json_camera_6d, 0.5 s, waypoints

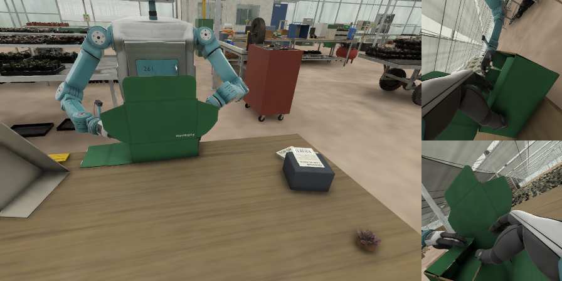R -288 -33 812, 95 10 29, 25 33 -91, 53, tips 23 16 124, 21 84 125, 7 85 125. L -85 -24 839, -25 97 1, 93 24 28, 70, tips 15 -5 125, 21 -90 126, 4 -90 126. Base. Camera 1287, 3 -87 -49
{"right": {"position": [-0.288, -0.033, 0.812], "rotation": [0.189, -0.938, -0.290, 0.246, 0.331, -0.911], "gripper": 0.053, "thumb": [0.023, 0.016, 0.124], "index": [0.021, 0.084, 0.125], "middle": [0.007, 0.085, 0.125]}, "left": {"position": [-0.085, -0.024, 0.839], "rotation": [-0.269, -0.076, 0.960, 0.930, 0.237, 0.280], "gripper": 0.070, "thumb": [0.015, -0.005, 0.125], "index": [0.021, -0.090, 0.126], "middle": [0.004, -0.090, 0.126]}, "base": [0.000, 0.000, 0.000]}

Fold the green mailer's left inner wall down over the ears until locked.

{"right": {"position": [-0.288, -0.025, 0.816], "rotation": [0.193, -0.934, -0.300, 0.248, 0.342, -0.907], "gripper": 0.061, "thumb": [0.015, 0.010, 0.124], "index": [0.021, 0.084, 0.125], "middle": [0.004, 0.084, 0.125]}, "left": {"position": [-0.080, -0.005, 0.844], "rotation": [-0.272, -0.155, 0.950, 0.960, 0.029, 0.279], "gripper": 0.065, "thumb": [0.015, -0.008, 0.125], "index": [0.021, -0.088, 0.126], "middle": [0.004, -0.089, 0.126]}, "base": [0.000, 0.000, 0.000]}
